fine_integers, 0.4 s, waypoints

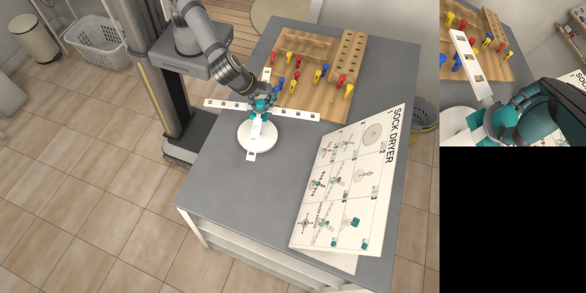R 454 -266 1043, 0 0 -100, 80 59 0, 25, tips 13 18 104, 17 57 106, 3 55 105. Base. Camera 595 -787 1717, -26 43 -87, 91 40 -7
45434,-26605,104290,14141,28021,-20,2485,1292,1849,10436,1748,5681,10551,317,5508,10504,0,0,0

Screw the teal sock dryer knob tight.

45418,-26614,104288,21950,22462,-16,914,1371,2835,10249,1731,4859,10401,405,5248,10456,-1,-7,-1
